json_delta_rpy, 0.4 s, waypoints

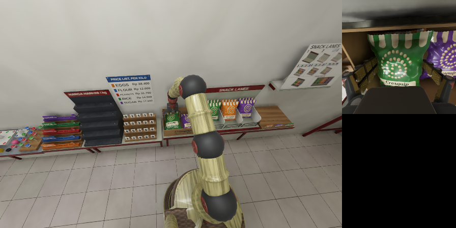R 649 113 908, -18 3 -98, -1 -100 -3, 128. Base. Head -6 53. Camera 55 186 1790, 60 -6 -80, -10 -100 0

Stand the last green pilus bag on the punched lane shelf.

{"arm": {"position": {"x": 0.8, "y": -0.5, "z": 2.7}, "rotation": {"roll": -1.2, "pitch": 0.2, "yaw": 0.0}, "grip": 0.72}, "base": {"forward": 0.0, "left": 0.2, "turn_left": 0.0}}
